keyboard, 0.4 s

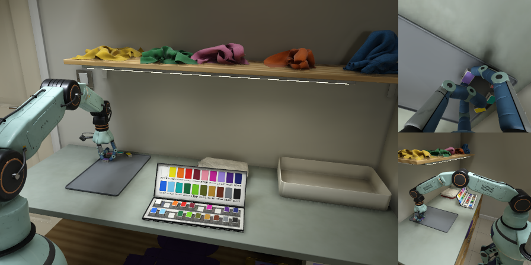R -438 632 1269, 0 100 0, 24 0 97, 34, tips 0 28 102, 20 11 148, -21 11 148. Base. Camera 1476, 1 36 93, 100 -2 0

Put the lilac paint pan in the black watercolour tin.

> d3 r14 s5 q1 x15 index -2 1 -1 middle 2 0 -1
